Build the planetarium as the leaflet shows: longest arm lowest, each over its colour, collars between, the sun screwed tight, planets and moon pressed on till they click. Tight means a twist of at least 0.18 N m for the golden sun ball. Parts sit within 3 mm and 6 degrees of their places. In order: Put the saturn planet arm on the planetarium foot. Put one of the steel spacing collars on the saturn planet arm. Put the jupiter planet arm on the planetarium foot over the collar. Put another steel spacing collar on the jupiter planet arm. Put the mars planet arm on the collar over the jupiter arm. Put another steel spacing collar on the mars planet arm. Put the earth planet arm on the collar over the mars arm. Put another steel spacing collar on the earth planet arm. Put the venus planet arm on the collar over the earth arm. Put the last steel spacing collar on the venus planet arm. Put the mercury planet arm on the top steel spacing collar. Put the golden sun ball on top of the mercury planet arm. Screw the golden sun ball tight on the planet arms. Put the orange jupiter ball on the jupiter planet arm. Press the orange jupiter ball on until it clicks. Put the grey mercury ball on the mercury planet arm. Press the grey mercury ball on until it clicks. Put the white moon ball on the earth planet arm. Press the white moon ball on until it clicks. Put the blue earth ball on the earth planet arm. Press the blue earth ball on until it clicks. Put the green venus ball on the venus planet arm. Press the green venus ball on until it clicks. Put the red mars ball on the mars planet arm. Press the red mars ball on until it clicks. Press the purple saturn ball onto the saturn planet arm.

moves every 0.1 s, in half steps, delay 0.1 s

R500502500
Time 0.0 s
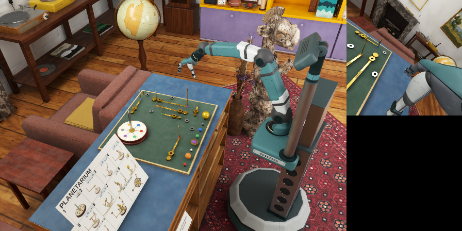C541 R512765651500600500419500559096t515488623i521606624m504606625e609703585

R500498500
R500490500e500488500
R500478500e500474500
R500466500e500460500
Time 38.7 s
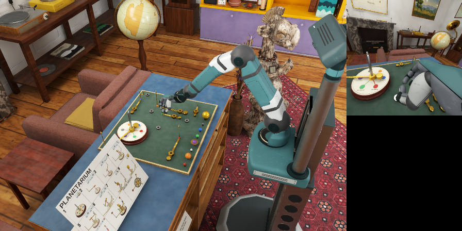C541 R474769566452585477458500591000t518534606i519556608m506543573e567663523

R500502500500500500500
R496498502t500492500i499512500
R485484507t499486501i498517499
R471480516t499488499i498517499
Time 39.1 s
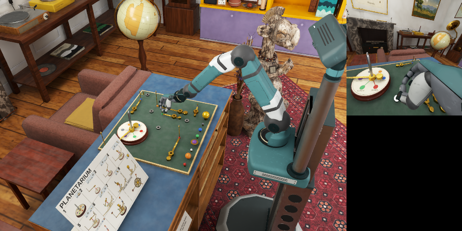C541 R474768567452585477457500591002t518534606i519558608m506544575e567663523

R454498525t499491501i498510500
R448534528t499496500
R460582521
R483614511
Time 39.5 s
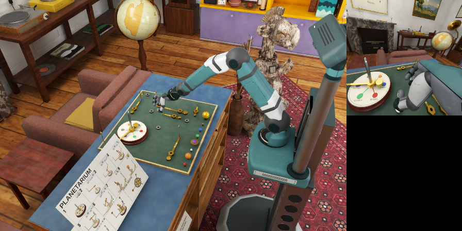C541 R464773572453585477457501590021t516522607i517572608m506544575e559670528

R504620498
R517606491
R515580491
R508550497
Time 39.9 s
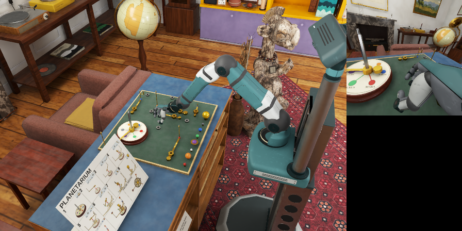C541 R466794571452585477457500590021t516522607i517572608m506544575e551681532

R502524500
hold
hold
R500524500
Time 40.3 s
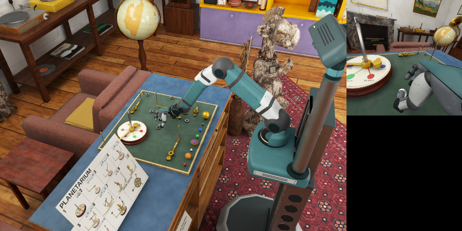C541 R466797571452585477457500590021t516522607i517572608m506544575e549683533

R500544500
R500552500
R500546500t501505500i501495500
R502530500
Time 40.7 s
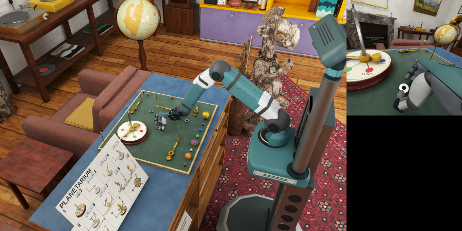C541 R466804571452585477457500590021t516522607i517572608m506544575e547687535

Ri501495500
R500504502i500495500
R500504500t500501500i500495500
Rt500501500i500495500
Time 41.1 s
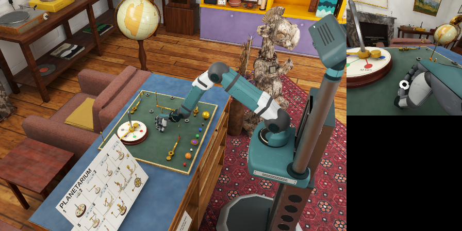C541 R466807571452585477457500590012t517527607i517565608m506544575e545690536

Ri500499500
Rt500500499i500498499m500500499
Rt500503498i501496498m501500497
R500500500
R500488500t501504499i501495498m500500497
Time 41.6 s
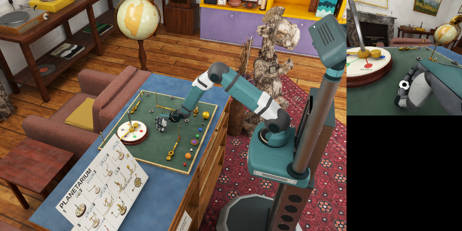C541 R466807571452585477457500590011t517528606i518564608m507544572e545690536

R498470500t500504499m500500497
R494448498500498500500m500500497
R490432493m500500497
R483426489500496500500m500500497
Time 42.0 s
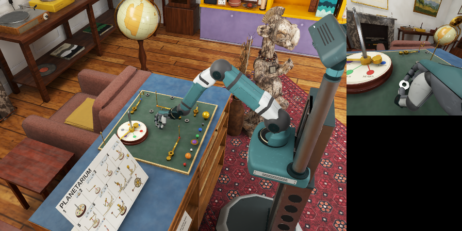C541 R465797570452585477457500590010t518528607i518564608m506544569e549683533

R477424486500496500500
R471426486500496500500m500500497
R469428488500496500500
R465430487500494500500m500500497
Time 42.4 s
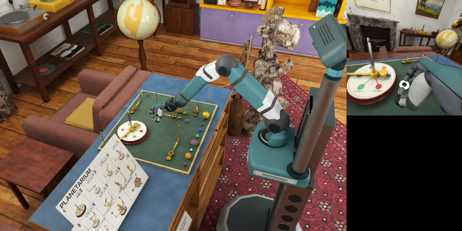C541 R460783568453585476454500589010t518529607i518564608m506544566e552677529

R463430487
R461432487500494500500
R457434489m500501499
R451438488500494500500
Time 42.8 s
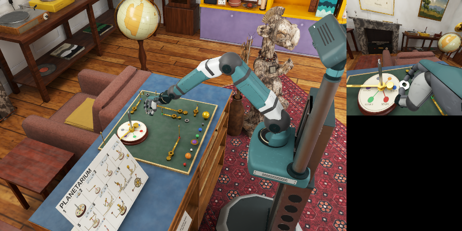C541 R451767565454585474451500587010t518529607i518564608m506544563e555672525

R445442486500494500500
R439452486500494500500
R433464485500494500500
R431488485500494502500
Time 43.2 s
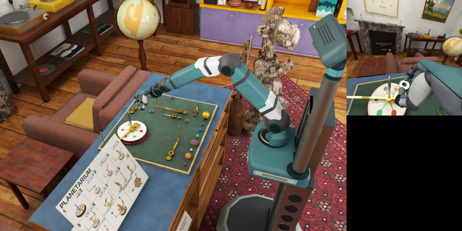C541 R439757562455585472447500585010t518529607i518564608m506545563e552674524

R435510487500494502500
R453524491
R470524494
R488516497
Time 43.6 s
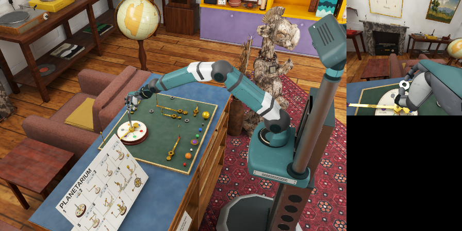C541 R429760560456585471445500583010t518529607i518564608m506545563e546682524

hold
hold
hold
R500508500
R500516502
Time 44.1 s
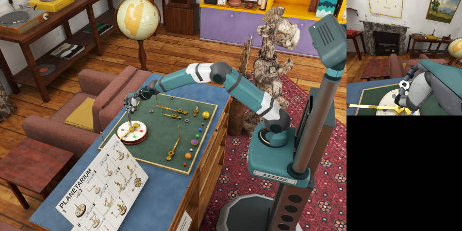C541 R428760560455585471445500583010t518529607i518564608m506545563e545683524

R500524502
R500526500
R500526500
R500526500
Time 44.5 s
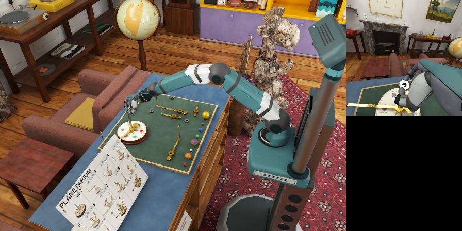C541 R428765560455585471445500583010t518529607i518564608m506545563e544685525

R502530500
R502536500
R500548500
R500560500
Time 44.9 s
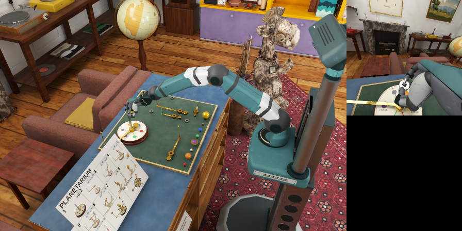C541 R428771560455585471445500583010t518529607i518564608m506545563e542688525

R500570500
R500568500
R500568500
R502566500
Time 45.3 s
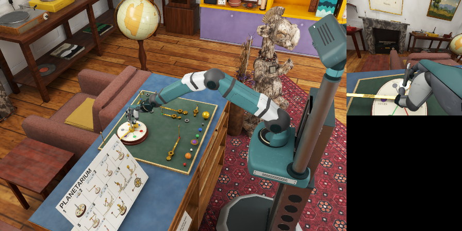C541 R428784560456585471445500583010t518529607i518564608m506545563e538695527

R500556502
R500542502
R500522500
R502510500
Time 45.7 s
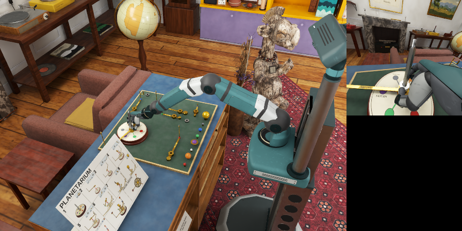C541 R428795560456585471445500583010t518529607i518564608m506545563e536700528

hold
hold
hold
R500500500t500502499i501496499
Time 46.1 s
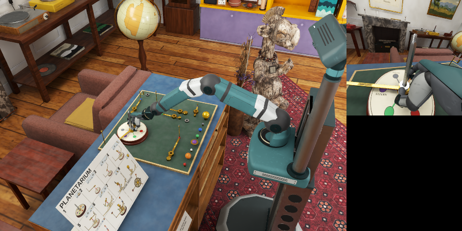C541 R428795560455585471445500583010t518529607i518564608m506545563e536700528

Rt500501500i500499500
Rt500499500i500501500
Rt499496500i499503500
Rt499494500i499505500
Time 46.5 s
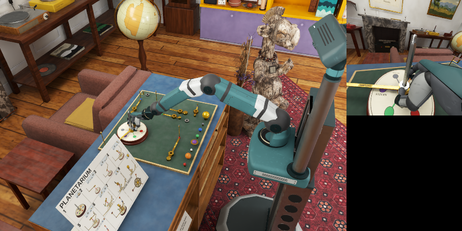C541 R428795560455585471445500583012t518528607i518565608m506545563e536700528

Rt499493501i499507499m500499505
Rt500497499i500505499m500498507
R500498500t500500499m500499509
R500484500
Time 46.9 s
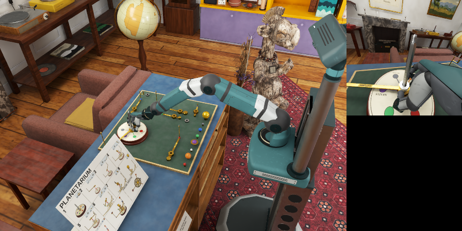C541 R428795560455585471445500583020t517522607i517571607m506543568e536700528

R500468500m500501504
R500454500i500499500
R500448500m500500502
R500446500
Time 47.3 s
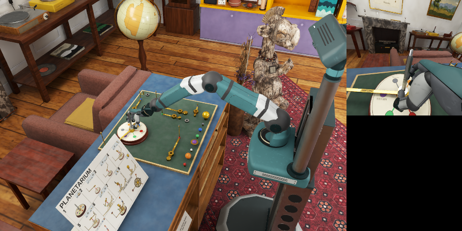C541 R428786560455584471445500583019t517523606i517571607m506544574e538695527

R502446500
R502446502
R504448502500500498500
R502446502
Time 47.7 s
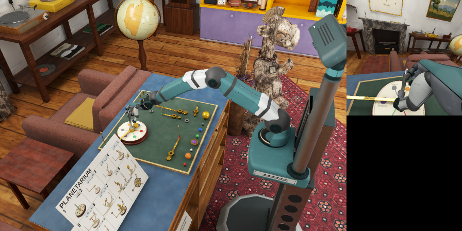C541 R429775561455585471445500583019t517523606i517571607m506543574e541690526

R504446500
R504444500
R506440502
R508426505
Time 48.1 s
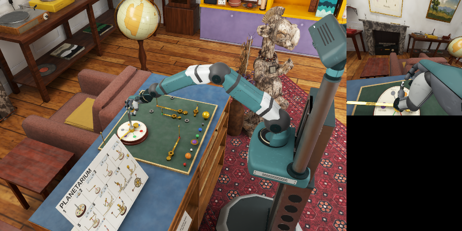C541 R430762561456585471445500584019t517523606i517571607m506543574e545682525

R512408505
R518388507500502500500
R523376510
R531372512500502498500
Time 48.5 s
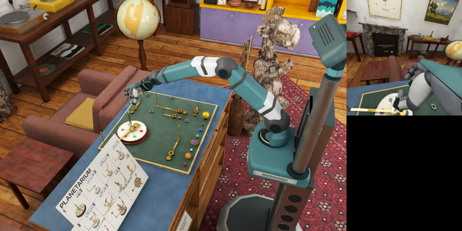C541 R432743562455585472446500584019t517523606i517571607m506543574e551676523

R537372513500502498500
R549376516500504498500
R563386517502504496500
R583402514502504496500
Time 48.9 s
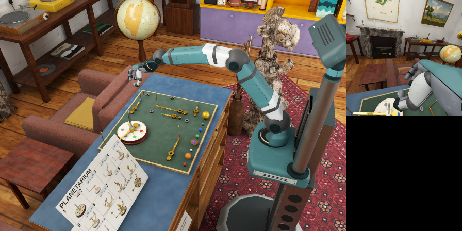C541 R443714566456586474448500586019t517523606i517571607m506543574e564664520

R600424507502502494500
R615460492505500492500
R622496473505496490500
R620526452505492488500
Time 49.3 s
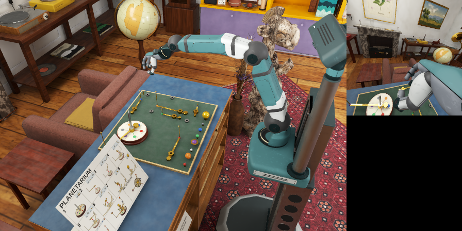C541 R462704565458588476449499586019t517523606i517571607m506543574e578655515

R609542434507486486500
R600546419507480486500
R593544412507478486500
R584550414507478488500
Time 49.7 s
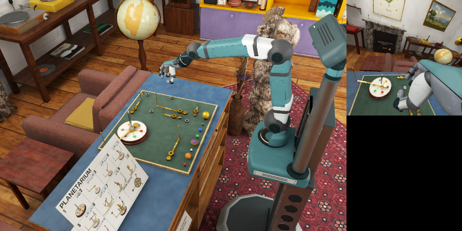C541 R485711551467592477441499581019t517523606i517571607m506543574e598649505

R574564421505480490500
R552584442505484492500
R531594464502490494500
R513582485
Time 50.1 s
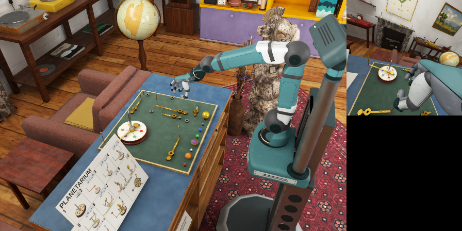C541 R499725538475594478431499573019t517523606i517571607m506543574e611648499

R504556494
R502530496
R500512498
hold
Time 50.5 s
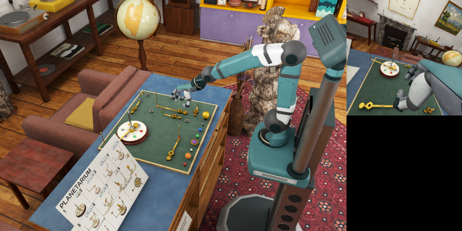C541 R500734536476594477431500572019t517523606i517571607m506543574e608648500

hold
hold
B500500497
B500500491
B499500483
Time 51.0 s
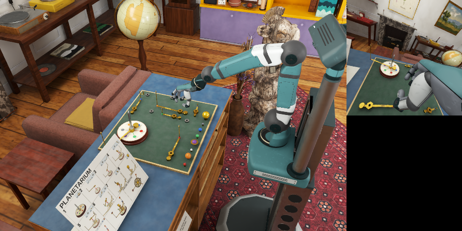C541 R500734537476594477431500572019t517523606i517571607m506543574e608648500

B499500475
B499500469
R500502502 B498500463
B498500456
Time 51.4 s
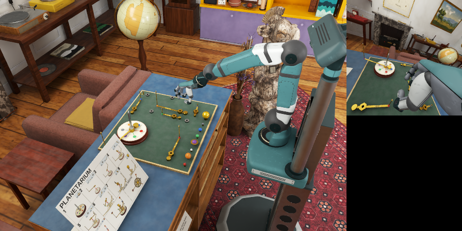C541 R504734546474594479436500577019t517523606i517571607m506543574e609648501

B498500450
B498500444
B497500439
R502502500 B497500434
